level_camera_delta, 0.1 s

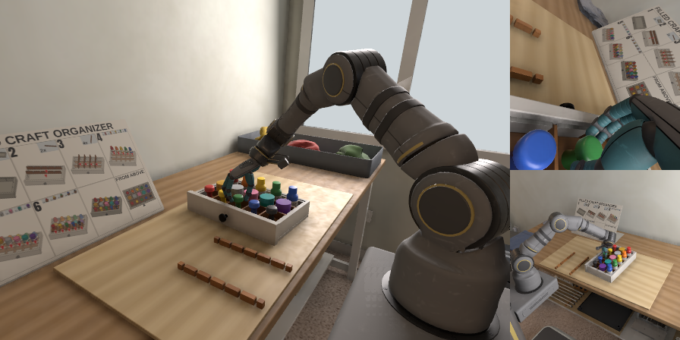R -33 341 758, -5 100 1, -97 -4 -23, 29, tips 13 19 105, 18 60 105, 4 61 106. Base. Camera 421, 1 32 95, 100 -4 0

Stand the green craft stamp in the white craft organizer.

R503467496500499500510t500495500i500505500m500504500 B500500500
